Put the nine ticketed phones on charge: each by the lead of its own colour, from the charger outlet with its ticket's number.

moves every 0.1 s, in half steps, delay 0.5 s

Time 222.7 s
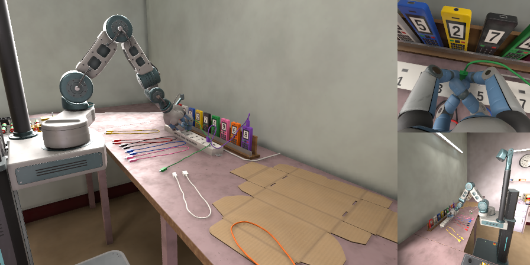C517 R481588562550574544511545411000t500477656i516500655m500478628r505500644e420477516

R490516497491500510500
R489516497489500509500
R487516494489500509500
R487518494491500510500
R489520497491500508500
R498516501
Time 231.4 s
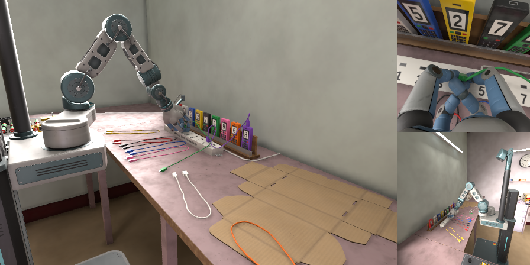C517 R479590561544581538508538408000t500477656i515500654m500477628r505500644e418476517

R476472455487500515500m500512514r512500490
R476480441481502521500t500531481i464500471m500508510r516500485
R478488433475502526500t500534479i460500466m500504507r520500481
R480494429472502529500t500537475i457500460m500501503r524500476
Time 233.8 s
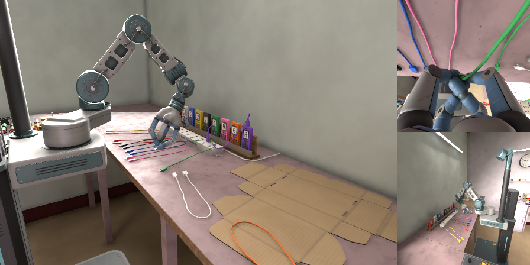C517 R454584490454579459506456410000t500477656i514500654m500478629r504500645e441478511

R501520498
R502516501
R500510500
R500504500
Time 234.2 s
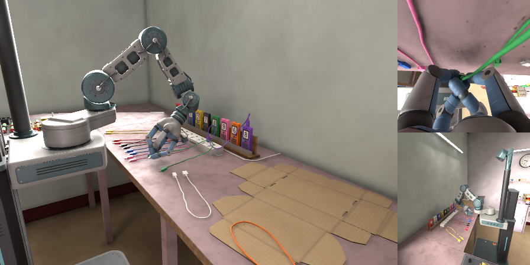C517 R451589480443565450513447416000t500477656i515500654m500478629r504500645e453487513

Rt500531482i463500471m500507509r517500485
Rt500534479i460500465m500503506r521500480
Rt500536475i456500459m500500502r524500475
hold
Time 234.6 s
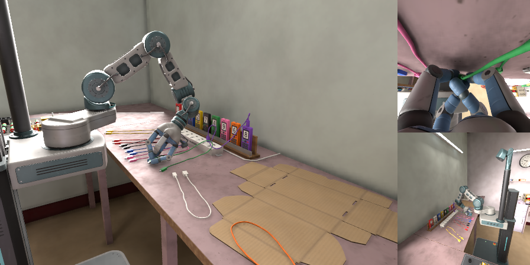C517 R451593480443564449513446417000t500476656i515500655m500479630r504500645e455490513

Rm500501503
Rr523500476
Rt500525486i468500476m500501502r516500485
Rt500506498i492500496m500500501r504500497
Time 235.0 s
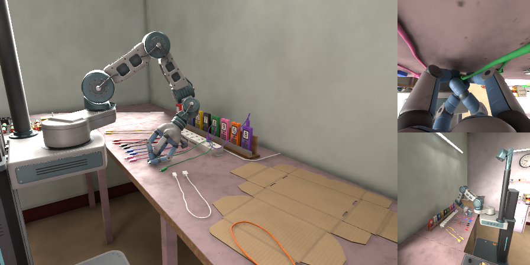C517 R451593480443564449513446417000t500477656i515500655m500479630r504500645e455490513

Rt500498500i501500500m500502501r498500500
Rt500496500i503500500m500504502r496500501
Rt500493500i506500499m500511506r490500502
Rt500489501i509500500m500531520r479500507
Rt500487502i510500500m500537523r477500509
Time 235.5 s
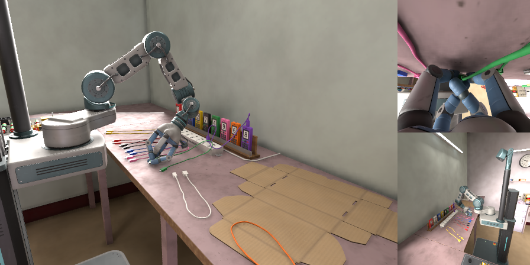C517 R451593480443564449513446417000t500477656i515500655m500478629r504500645e455490513

Rt500485504i510500502m500536521r480500508
Rt500485504i510500502m500527513r488500504
Rt500487504i509500503m500518507r491500503
Rt500496502i499500500m500504501r501500499
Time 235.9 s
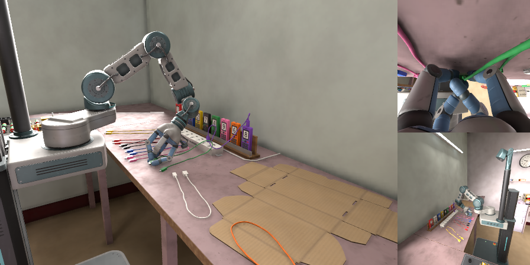C517 R451593480443564449513446417000t500476655i521500656m500481630r499500646e455490513

Rt500506498i485500494m500486494r516500493
Rt500517493i471500485m500469483r532500483
Rt500522489i465500478m500465477r536500477
Rt500492505i514500507m500516507r484500507
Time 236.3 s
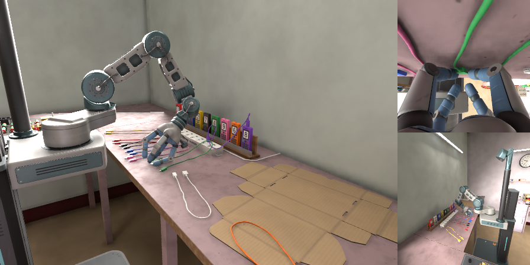C517 R451593479443564449513446417028t500472655i527500655m500519654r476500656e455490513

hold
Rt500483508i522500509m500521508r478500509
Rt500491503i514500504
Rt500490502i511500502r494500501
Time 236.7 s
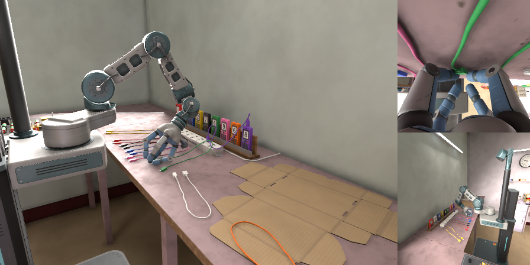C517 R451594480443565449513446417016t500478653i515500651m500514651r486500651e455491513

Rt500490503i511500503
Rt500489503i512500503
Rt500488503i513500503
Rt500487504i514500504
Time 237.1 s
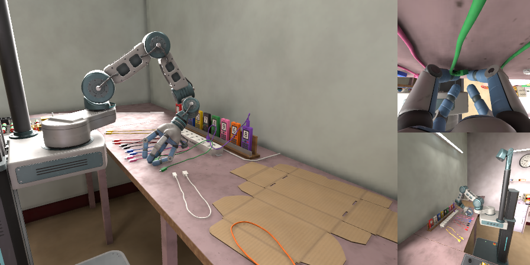C517 R451593480443565449513446417031t500476655i524500656m500526657r474500657e455490513

Rt500487504i514500504
Rt500486504i514500504
Rt500486504i515500504
Rt500485504i516500504
Rt500484504
Ri517500505
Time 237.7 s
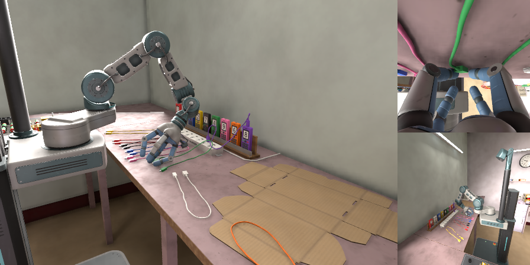C517 R451593480443564449513446417040t500472656i528500656m500532657r468500658e455490513

R502506501t500484504
R500502500503498497500t500483505i517500505
R498494499509498492500i517500504
R498480499513500485500t500485504i516500504
R497474497515500484500
R497474497512500487500t500497500i501500500
R499482498507500490500t500510497i490500497
R500492500504500495500t500513497i487500497
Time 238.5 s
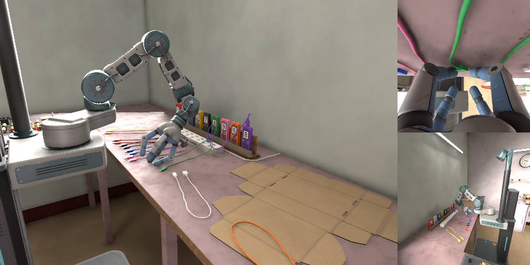C517 R451592480443565449513446417043t500469657i531500657m500532657r468500658e454489513

Ri489500497
Rt500505499
hold
R500498500
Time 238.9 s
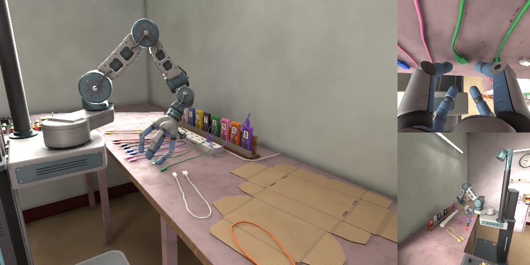C517 R451587479451575456508453412058t500455661i545500661m500532657r468500658e445480508

R502494501504500495500
R505488504509500490500
R507482506515500484500
R508480507518500480500
